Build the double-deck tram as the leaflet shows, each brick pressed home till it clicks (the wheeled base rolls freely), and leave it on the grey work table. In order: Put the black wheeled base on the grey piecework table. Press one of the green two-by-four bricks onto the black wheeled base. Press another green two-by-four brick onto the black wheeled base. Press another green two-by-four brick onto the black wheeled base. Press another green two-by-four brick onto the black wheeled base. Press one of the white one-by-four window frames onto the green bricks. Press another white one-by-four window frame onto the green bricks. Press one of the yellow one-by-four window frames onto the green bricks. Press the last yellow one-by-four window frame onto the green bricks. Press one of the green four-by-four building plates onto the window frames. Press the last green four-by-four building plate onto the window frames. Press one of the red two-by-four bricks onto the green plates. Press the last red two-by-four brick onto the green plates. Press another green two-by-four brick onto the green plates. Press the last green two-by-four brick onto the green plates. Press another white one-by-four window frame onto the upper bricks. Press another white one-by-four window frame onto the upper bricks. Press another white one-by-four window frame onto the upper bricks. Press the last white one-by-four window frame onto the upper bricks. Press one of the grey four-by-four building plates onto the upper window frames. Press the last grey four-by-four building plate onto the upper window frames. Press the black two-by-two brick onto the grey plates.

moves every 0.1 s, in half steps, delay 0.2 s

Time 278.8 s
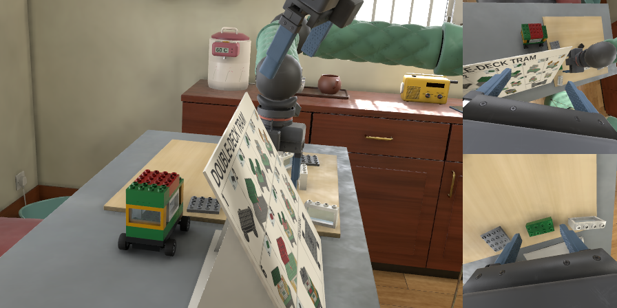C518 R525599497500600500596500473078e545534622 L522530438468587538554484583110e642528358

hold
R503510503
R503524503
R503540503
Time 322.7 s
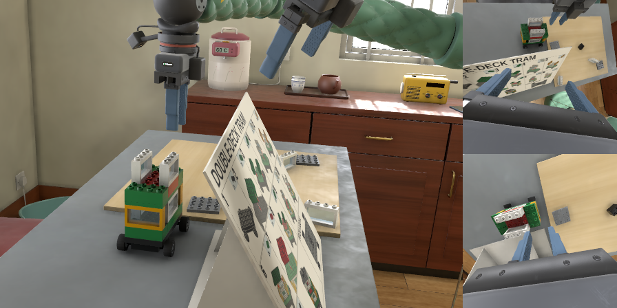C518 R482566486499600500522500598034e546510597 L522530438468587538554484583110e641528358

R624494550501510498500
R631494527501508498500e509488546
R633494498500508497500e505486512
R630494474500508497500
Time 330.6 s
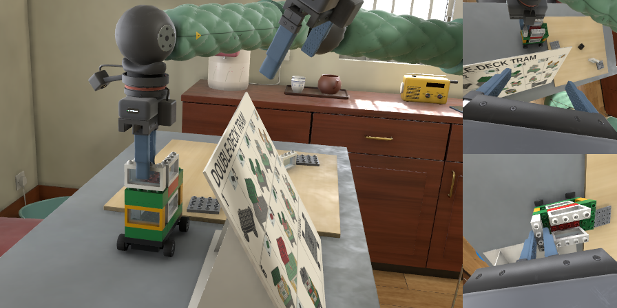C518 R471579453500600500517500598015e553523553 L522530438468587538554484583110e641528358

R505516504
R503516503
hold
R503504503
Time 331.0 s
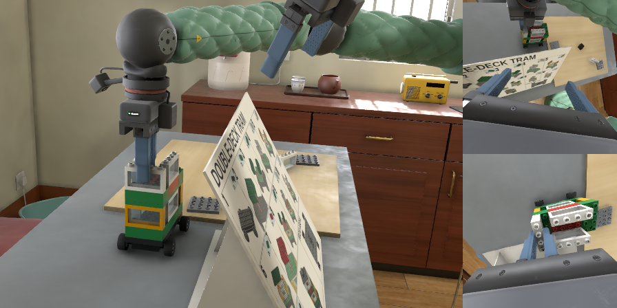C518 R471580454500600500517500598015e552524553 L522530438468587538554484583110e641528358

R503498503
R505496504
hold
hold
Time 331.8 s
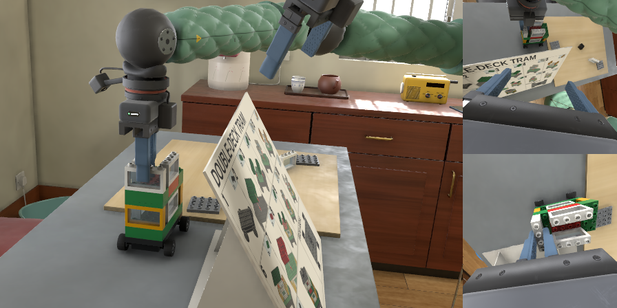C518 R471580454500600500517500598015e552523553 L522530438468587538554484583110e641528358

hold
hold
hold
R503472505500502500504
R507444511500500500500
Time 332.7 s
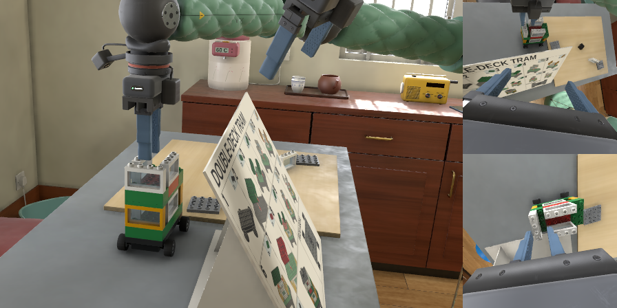C518 R472569457500600500516500599030e552518556 L522530438468587538554484583110e641528358

R549516620498470499500e473498633
R552526620500468497500
R554532620501466498500
R557532619501466498500
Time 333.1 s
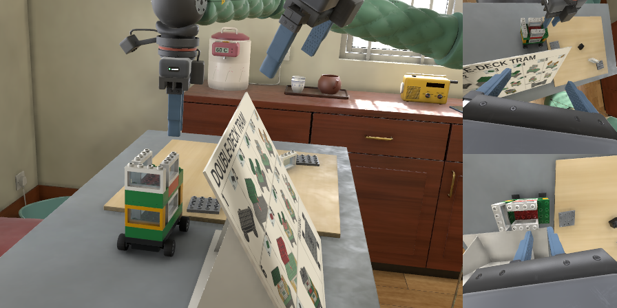C518 R481568479499600500497500600030e547510585 L522530438468587538554484583110e641528358

R562530620501466498500
R563530622500466497500
R566530619500466497500
R570532617500466500500
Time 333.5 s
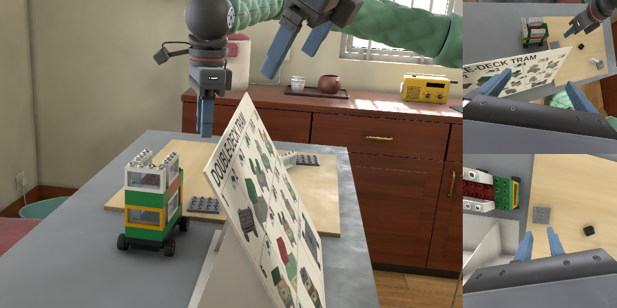C518 R493574502499600500473499596030e547510615 L522530438468587538554484583110e642528358

R575534613500466500500
R578532610501466498500e529520607
R579532609500466497500
R581530606500466497500
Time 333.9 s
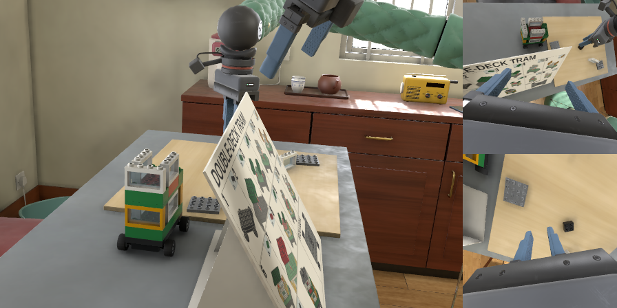C518 R508581526499600500451500587030e552514642 L522530438468587538554484583110e642528358

R584534605501466498500
R586532604501466498500
R587534602501470498500e550524593
R580534594501474498500e551520583
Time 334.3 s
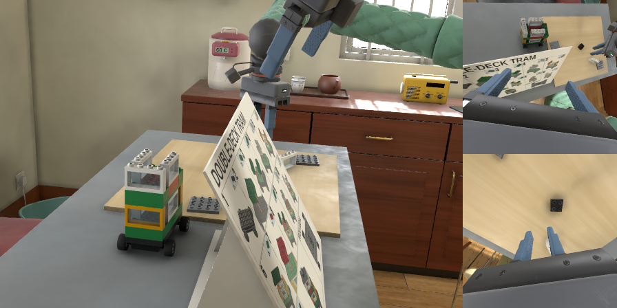C518 R525588547499600500431500573030e561517665 L522530438468587538554484583110e642528358

R563538575501484498500
R540538549501492498500
R519528524
R508518509
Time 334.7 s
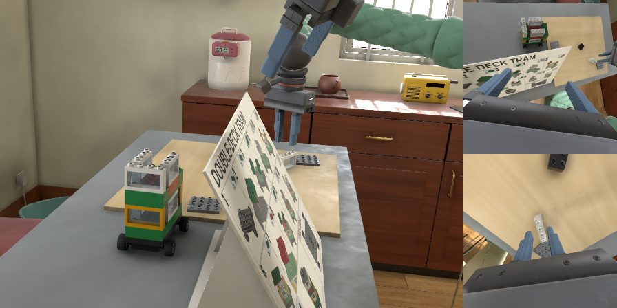C518 R539595564500600500421500562030e572522683 L522530438468587538554484583110e642528358

hold
hold
hold
hold
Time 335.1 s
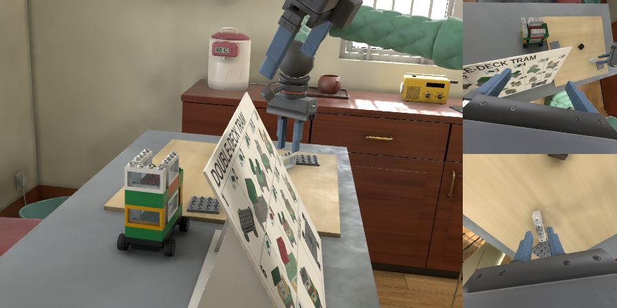C518 R541599565500600500421500561030e574524686 L522530438468587538554484583110e642528358

hold
hold
R500498500
R500500500
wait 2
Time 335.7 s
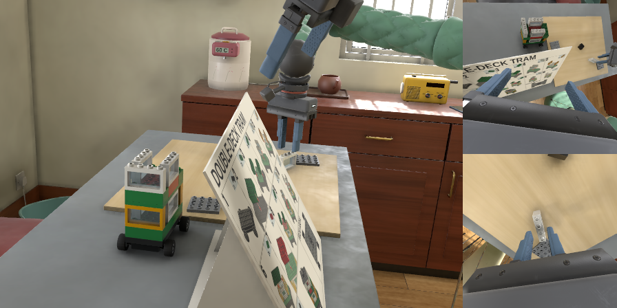C518 R541599565500600501421500561030e574524686 L522530438468587538554484583110e642528358

hold
R500510503
R500524503
R502530501
R502524501
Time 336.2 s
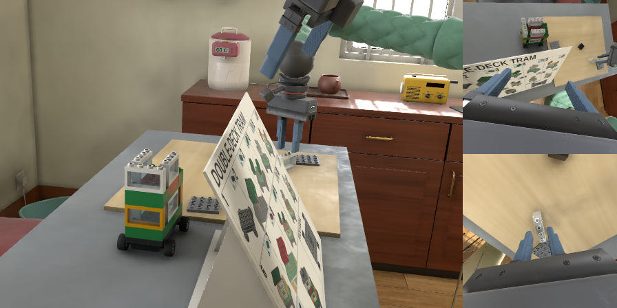C518 R540600565500600500421500561030e574524685 L522530438468587538554484583110e642528358

R502518501
R502514501
R502508501
hold
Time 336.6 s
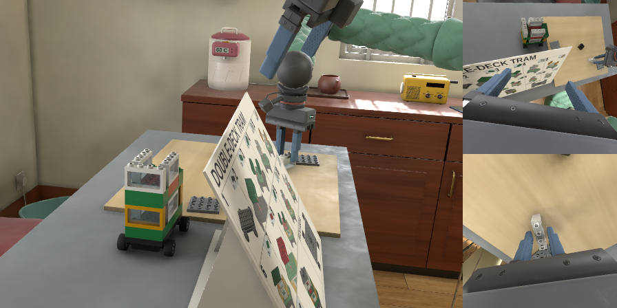C518 R540606565500600501421500561030e573527685 L522530438468587538554484583110e642528358

hold
R502496501499500502471
hold
R503498503
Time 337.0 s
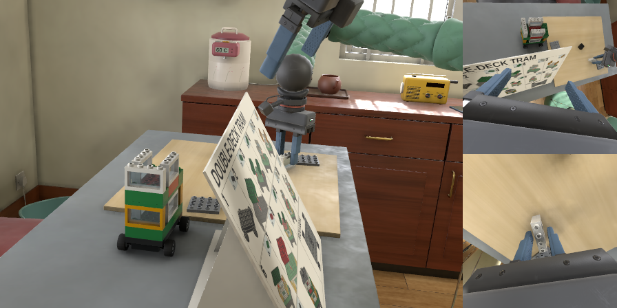C518 R540607565500600501421500561030e573528685 L522530438468587538554484583110e642528358

hold
hold
hold
R500484503
R500468500e497484495
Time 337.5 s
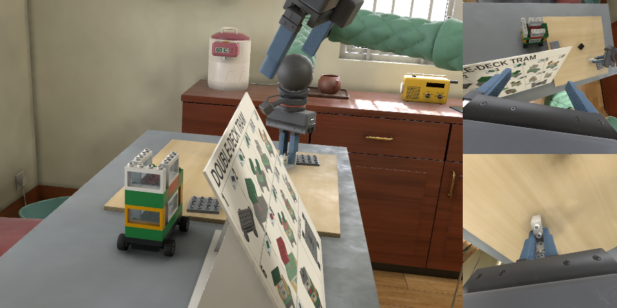C518 R541607565499600500421499561015e573528685 L522530438468587538554484583110e642528358

R494454492498502499500
R487450479500504500500
R472446462500512500500
R459446443500520500500
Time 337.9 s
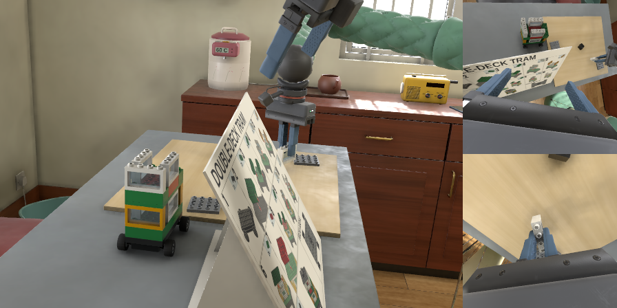C518 R539601564500600500421500562015e573525685 L522530438468587538554484583110e642528358

R443452425500528500500
R435458413500532500500e443474399
R428464402500538500500
R426466398499542502500
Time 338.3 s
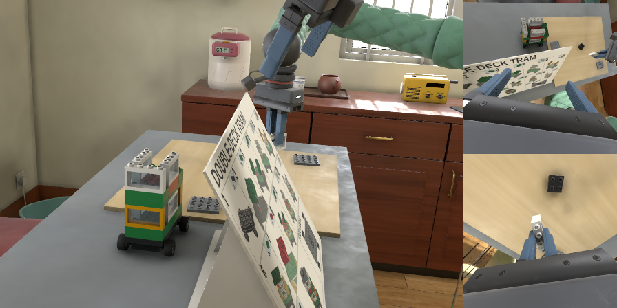C518 R529591551500600500432500573015e566520674 L522530438468587538554484583110e642528358

R426472398499542502500
R425472399499542502500
R425472399499542502500
R423472398500544503500e464494367
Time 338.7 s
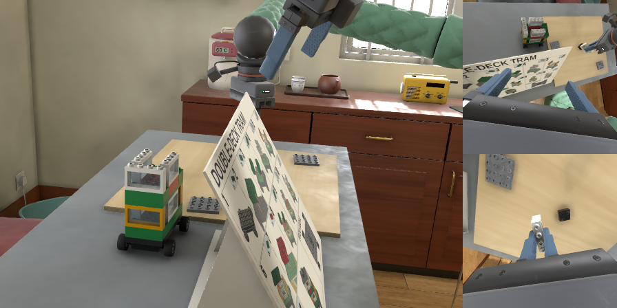C518 R513584530501600500456500590015e555516652 L522530438468587538554484583110e642528358

R423472398500544503500e471492365
R422470397499544502500
R423472398499542502500
R425476402500538503500
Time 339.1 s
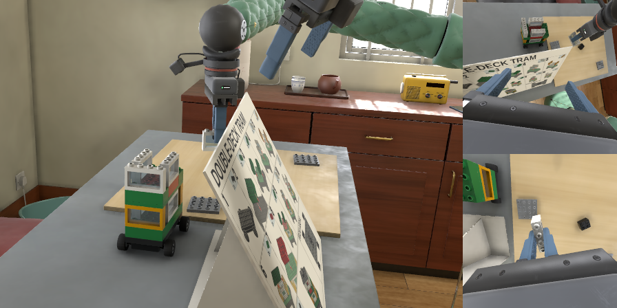C518 R496579508501600500486500599015e548513627 L522530438468587538554484583110e642528358

R435482415500530503500
R446490430499522502500
R461498450499516502500
R471504466499510502500
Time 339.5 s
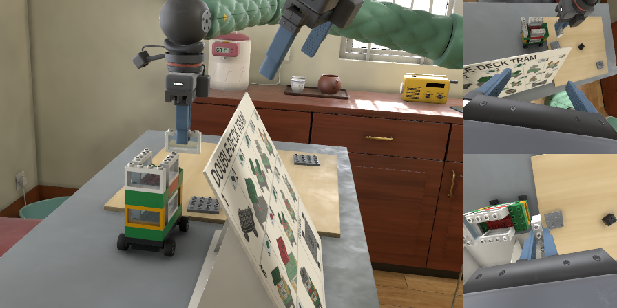C518 R481575488501600500511499599015e545513601 L522530437468587538554484583110e642528358

R483508483
R494510492
hold
hold
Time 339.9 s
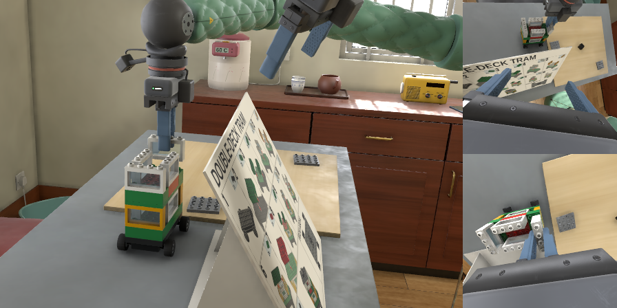C518 R476576481501600500517500599015e545515589 L522530438468587538554484583110e642528358

R502498504
hold
hold
hold
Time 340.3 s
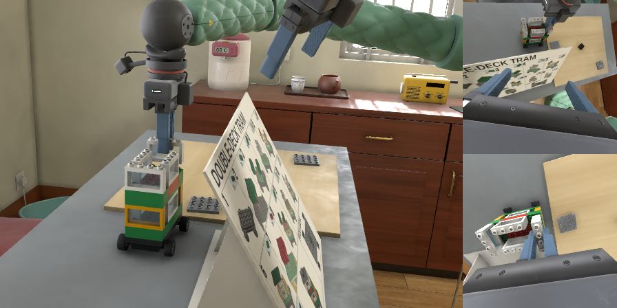C518 R475577481500600500517500599015e545515588 L522530438468587538554484583110e642528358

R503496503
R505494504
hold
R502496504500502500500
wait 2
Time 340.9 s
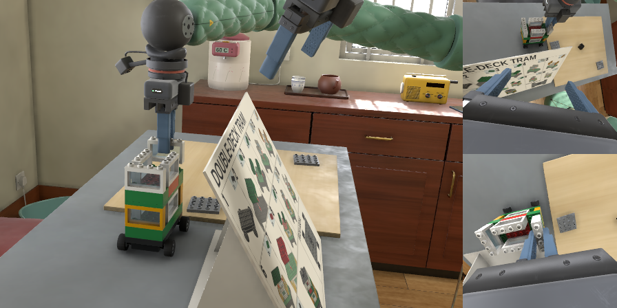C518 R476577481500600500517500599015e545515589 L522530438468587538554484583110e642528358

hold
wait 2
R503502503
R502510504
R500510503
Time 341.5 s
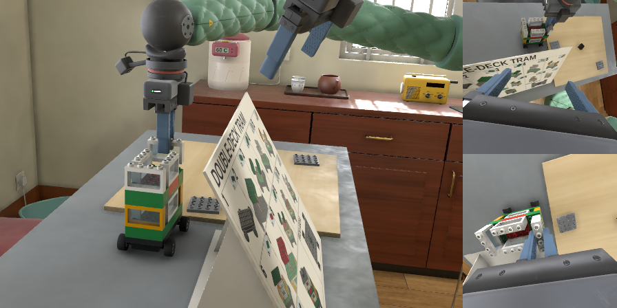C518 R476577481500600500518500598015e545515589 L522530438468587538554484583110e642528358

R500504503
R503502503
R503504503
R503508503
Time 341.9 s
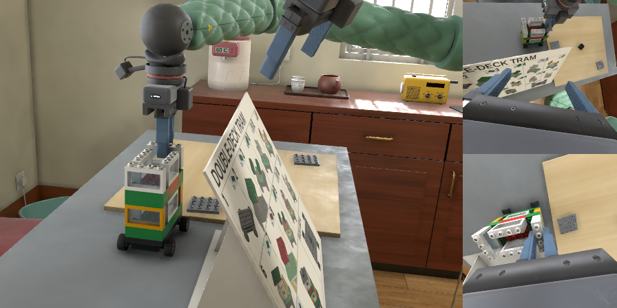C518 R475580481500600500518500598015e545517588 L522530438468587538554484583110e642528358

R503516503
R503516503500498500500
hold
R503504503500500500500
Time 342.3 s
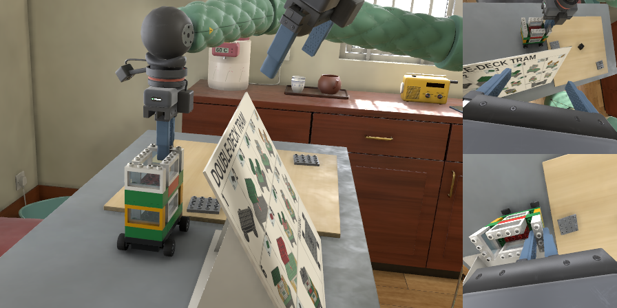C518 R475581481500600500518500598015e545517589 L522530438468587538554484583110e642528358

R503498503
R503496503
hold
hold
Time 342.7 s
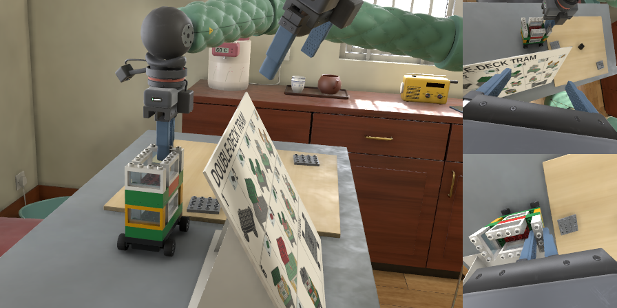C518 R475581481500600500517500598015e545517588 L522530438468587538554484583110e641528358

R503496503500500500511
hold
hold
hold
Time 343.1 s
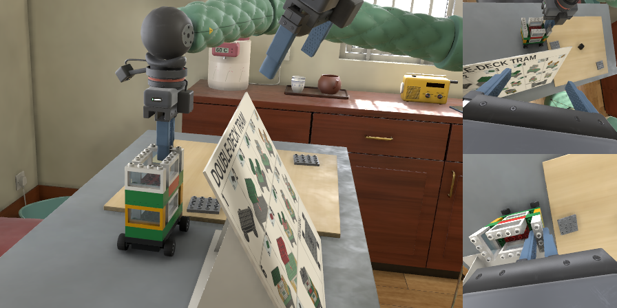C518 R475581481500600500517500598020e545517589 L522530438468587538554484583110e642528358

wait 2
R502472504
R503448505
R513436516
R526448532500500500540
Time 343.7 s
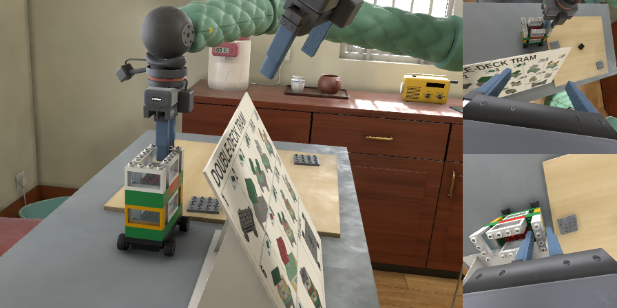C518 R475579481500600500517500598026e545516589 L522530438468587538554484583110e642528358

R546472564500498500540
R566496590500498500540
R576516606498498499537e501502615
R580524607498496499500e507504614
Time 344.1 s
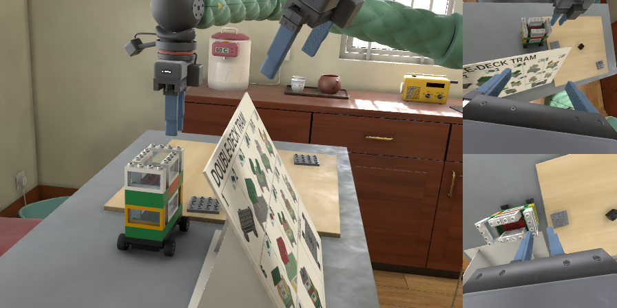C518 R481569487500600500517500599040e546510598 L522530438468587538554484583110e641528358

R581524603
R581526603501496498500
R581528606501496498500
R581528606501496498500
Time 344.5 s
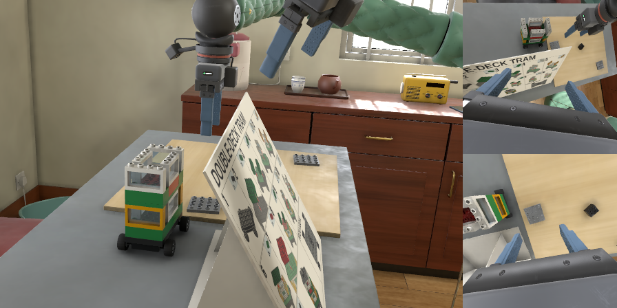C518 R497574508499600499515501599077e548508625 L522530438468587538554484583110e642528358

R580526607500496497500
R580526607500496497500
R581528606e540516600
R581528603501496498500
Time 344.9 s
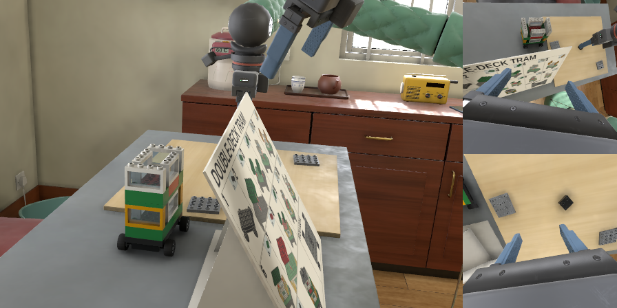C518 R513579530499600500512500599077e555511649 L522530438468587538554484583110e642528358

R580526604501496498500
R580526607500496500500
R579526606500496500500
R580528607e566524593
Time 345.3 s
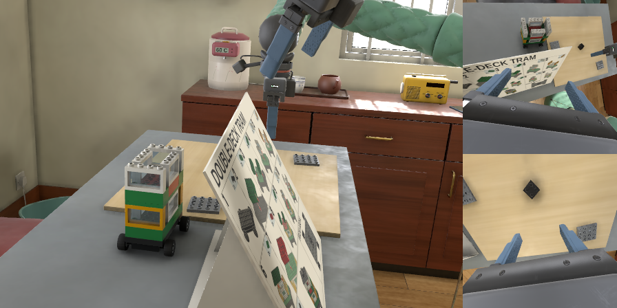C518 R530585551500600500509500600077e566513672 L522530438468587538554484583110e642528358

R580528604501498498500e570524588
R573528594501496498500e567526579
R557534573
R534536546
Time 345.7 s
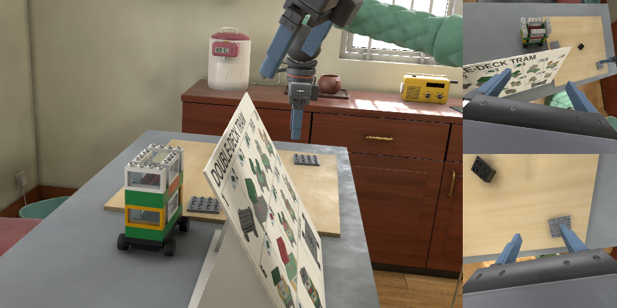C518 R546591572499600500507500600077e581518693 L522530438468587538554484583110e642528358

R516528521
R505514507
R502504501
hold
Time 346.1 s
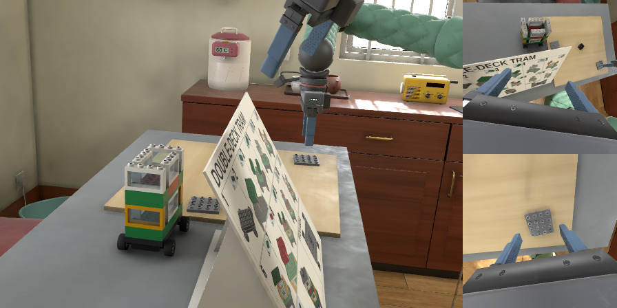C518 R555598583500600500506500600077e590523702 L522530438468587538554484583110e642528358

hold
hold
hold
hold
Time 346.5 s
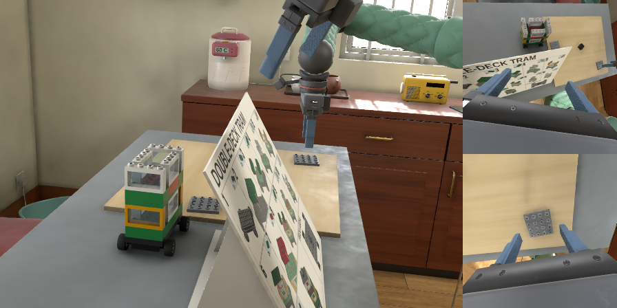C518 R555599583500600500506500600077e590524703 L522530438468587538554484583110e642528358

R501498498
R500498497
R501498498
hold
hold
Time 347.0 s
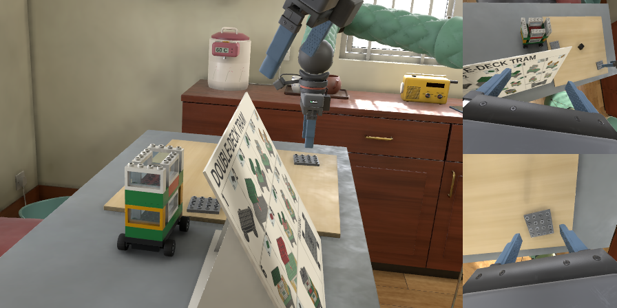C518 R555599583500600500506500600077e590523702 L522530438468587538554484583110e642528358

R502498501
R502506501
R503518503
R506536502
R504552501
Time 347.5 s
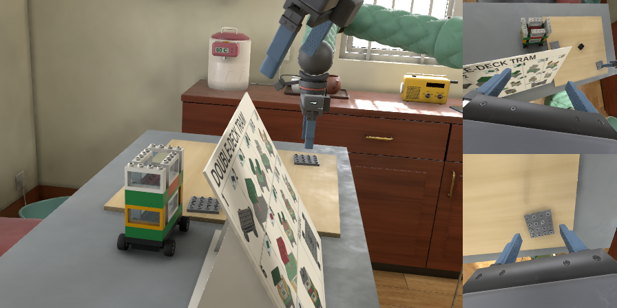C518 R555600583500600500506500600077e590524702 L522530438468587538554484583110e642528358

R502552501e485520487
R502534501e488510490
R502514501
R503502500
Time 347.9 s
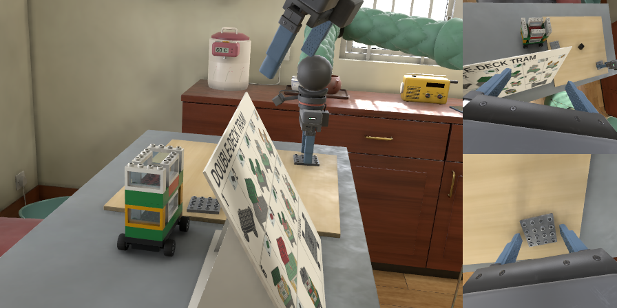C518 R555610583500600500506500600077e588528701 L522530438468587538554484583110e642528358

hold
R502498501500500500473
R502498501
hold
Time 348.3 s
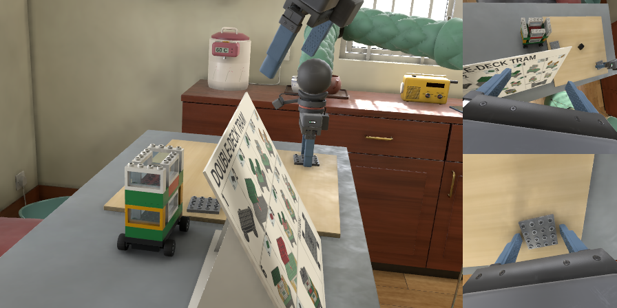C518 R555611583500600500506500600077e588528701 L522530438468587538554484583110e642528358

hold
hold
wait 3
R502482501
R498464499
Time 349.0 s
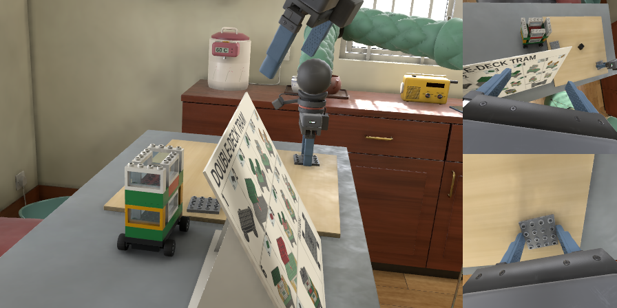C518 R555611583500600500506500600063e588528701 L522530438468587538554484583110e642528358

R492444488499498502500
R479432475500492500500
R465426458500484500500e460464454
R450430441500478500500e447460441
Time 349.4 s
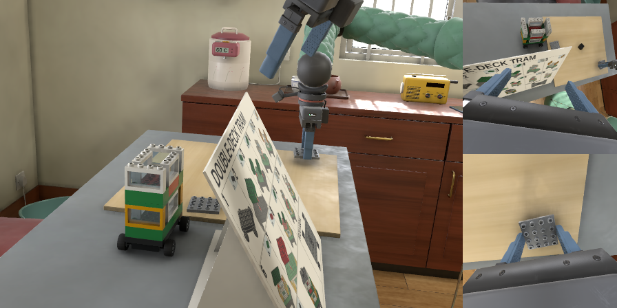C518 R554605582500600500505500600063e588526701 L522530438468587538554484583110e642528358

R436438424500472500500e434464423
R426448413500468500500e427474409
R421458407500464500500e426480401
R419464403499462502500e429486395
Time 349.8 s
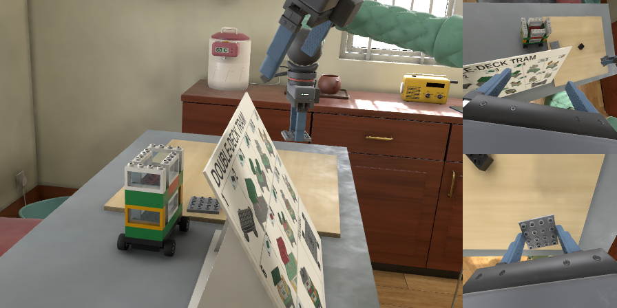C518 R544591570500600500490500600063e579518690 L522530438468587538554484583110e642528358

R419470400499460502500e431492389
R418472399499460502500e435494384
R419472397499460502500e440498381
R425472399499462502500e447500382
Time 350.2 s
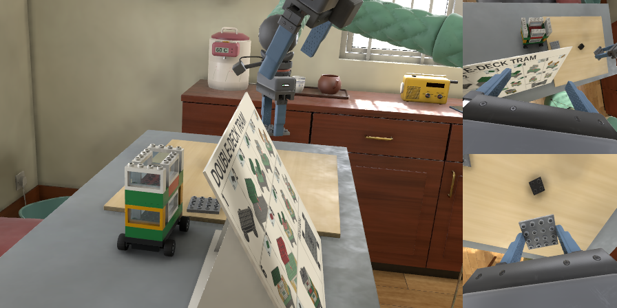C518 R527584550501600500464500593063e565514670 L522530438468587538554484583110e642528358

R427472396499462502500
R428472392499460502500
R432472390499460502500
R434472391499460502500
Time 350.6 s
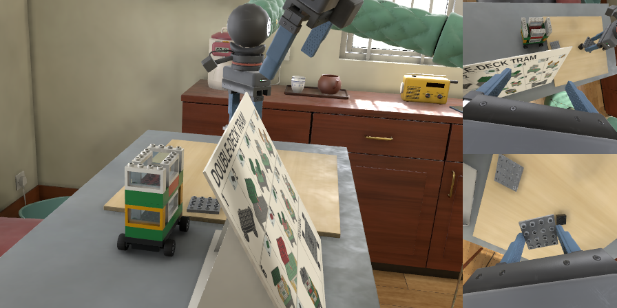C518 R510579528501600500439500580063e554512647 L522530438468587538554484583110e642528358

R437472391499462502500
R439474388499462502500
R441472386500460503500
R443472386500460503500e497510340
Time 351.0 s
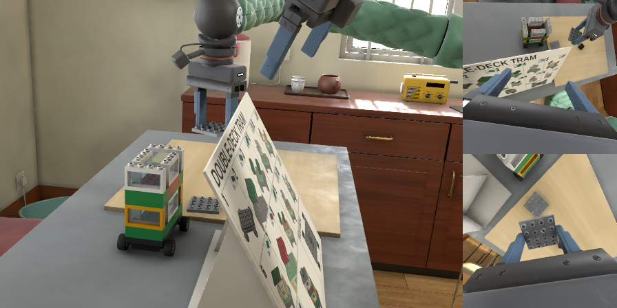C518 R495573505501600500419501559063e547513621 L522530438468587538554484583110e642528358

R445474385497464503500e505512333
R446478389497466503500
R453492402499472502500
R461506421500480503500
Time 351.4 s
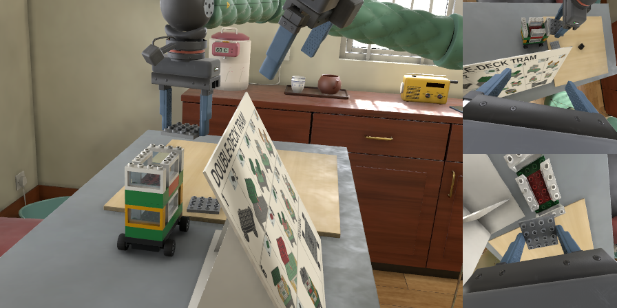C518 R482568480501600500406501534063e546513591 L522530438468587538554484583110e642528358

R470514442500488503500
R479514462500492503500
R488514483
R495514496
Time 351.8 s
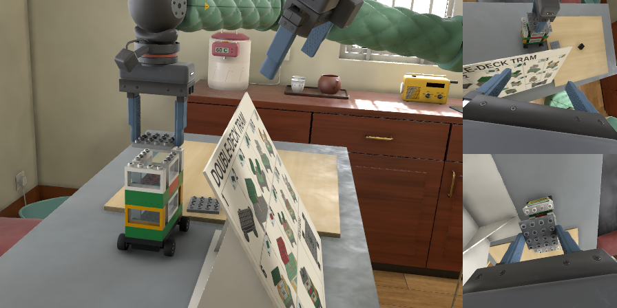C518 R473569462501600500402501519063e549516565 L522530438468587538554484583110e641528358

R500510503
hold
hold
hold
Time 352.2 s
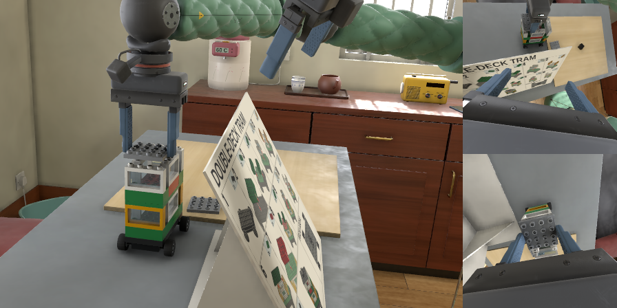C518 R471572459500600500401500517063e551519560 L522530438468587538554484583110e641528358

hold
hold
hold
R503500505
R505506507
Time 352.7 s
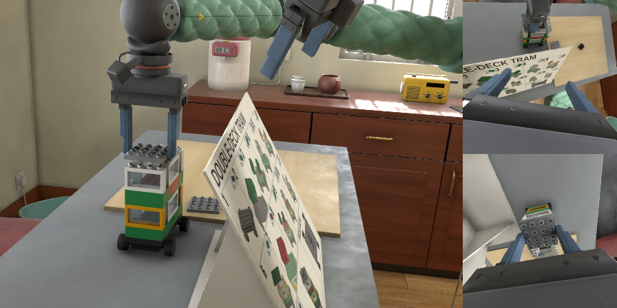C518 R471572459500600500401500517063e551519560 L522530438468587538554484583110e642528358

R503506505
R503504505
R505502504
R505502504
